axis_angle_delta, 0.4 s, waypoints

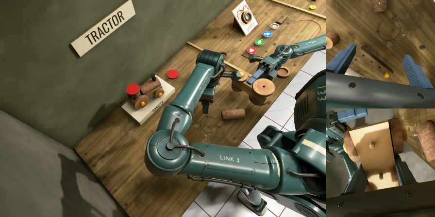R 317 -11 140, 3 100 -1, -1 -1 -100, 47. L 386 151 164, 0 -1 -100, -54 84 -1, 88. Base. Camera 140 469 827, 45 -24 -86, -68 -72 -16

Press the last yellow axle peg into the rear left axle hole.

right position: 0.0 0.0 0.1; rotation: 0.85 0.53 0.04 0.1; gripper: 3.7
left position: 8.4 11.9 -8.1; rotation: 0.03 -0.03 1.00 13.0
base: 0.0 0.0 0.0
